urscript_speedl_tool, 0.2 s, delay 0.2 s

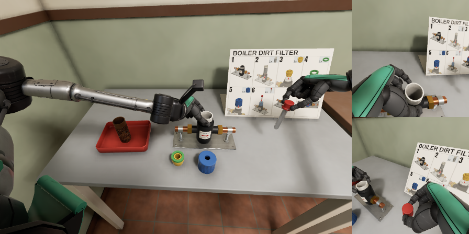R 356 311 393, -59 80 -14, -22 0 97, 10, tips 15 29 124, 15 64 125, 7 45 62, -10 43 56, -22 42 51. L 89 372 408, 67 74 5, 8 0 -100, 37, tips 16 -11 125, 16 -81 126, 6 -44 65, -10 -41 57, -22 -41 52. Base. Head 27 38. Camera 504, -3 67 74, 100 4 0

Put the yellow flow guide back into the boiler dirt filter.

speedl(in_tool([0.000, 0.000, 0.000, 0.00, 0.00, 0.00]), a=5) # right
rq_move(255) # right
set_thumb([0.000, 0.000, 0.000]) # right
set_index([0.000, 0.000, 0.000]) # right
set_middle([0.000, 0.000, 0.000]) # right
set_ring([0.000, 0.000, 0.000]) # right
set_little([0.000, 0.000, 0.000]) # right
speedl(in_tool([0.001, 0.000, -0.054, 0.00, 0.00, 0.00]), a=5) # left
rq_move(148) # left
set_thumb([0.000, 0.000, 0.000]) # left
set_index([0.000, 0.000, 0.000]) # left
set_middle([0.000, -0.002, 0.008]) # left
set_ring([0.000, 0.000, 0.000]) # left
set_little([0.001, 0.000, 0.018]) # left
set_base([0.000, 0.000, 0.00])
set_head([0.00, 0.00])
